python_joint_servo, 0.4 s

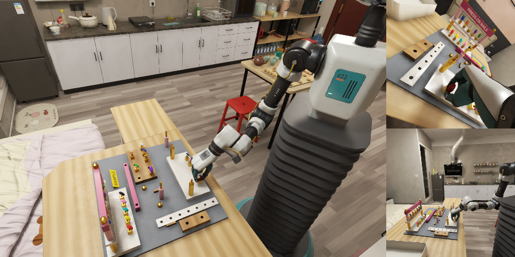R joints -6 13 109 -11 -70 36, 411 -346 53, 4 -4 -100, 86 -51 5, 3, tips 16 34 124, 17 60 126, 7 45 63, -10 43 56, -22 42 51. Torso joints 452. Base. Camera 949 -52 801, -66 -42 -62, -57 82 5
arm.servo_j([-0.106, 0.224, 1.909, -0.186, -1.223, 0.629])
arm.gripper.move(0.003)
arm.move_thumb(0.016, 0.034, 0.124)
arm.move_index(0.017, 0.060, 0.126)
arm.move_middle(0.007, 0.045, 0.063)
arm.move_ring(-0.010, 0.043, 0.056)
arm.move_little(-0.022, 0.042, 0.051)
torso.move(0.452)
base.move(0.000, 0.000, 0.000)

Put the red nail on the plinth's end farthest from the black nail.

arm.servo_j([-0.108, 0.221, 1.891, -0.190, -1.203, 0.633])
arm.gripper.move(0.000)
arm.move_thumb(0.017, 0.047, 0.120)
arm.move_index(0.018, 0.045, 0.121)
arm.move_little(-0.021, 0.041, 0.052)
